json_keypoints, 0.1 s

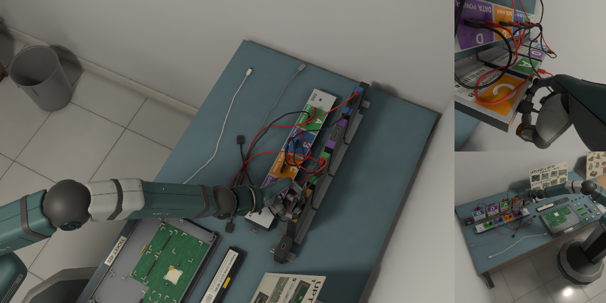R 582 -647 166, 0 -87 -49, 100 -1 3, 7, tips 20 31 106, 29 62 109, 6 45 63. Base. Camera 120 -762 1431, 37 26 -89, 45 -89 -7
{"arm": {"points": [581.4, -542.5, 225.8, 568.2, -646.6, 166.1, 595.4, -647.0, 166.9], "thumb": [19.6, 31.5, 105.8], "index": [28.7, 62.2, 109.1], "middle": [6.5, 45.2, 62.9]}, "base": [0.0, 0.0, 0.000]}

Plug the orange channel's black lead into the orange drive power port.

{"arm": {"points": [580.6, -538.4, 222.7, 570.5, -642.3, 162.7, 590.5, -642.5, 163.0], "thumb": [18.6, 47.6, 98.1], "index": [20.7, 46.0, 98.7], "middle": [6.5, 44.4, 63.3]}}
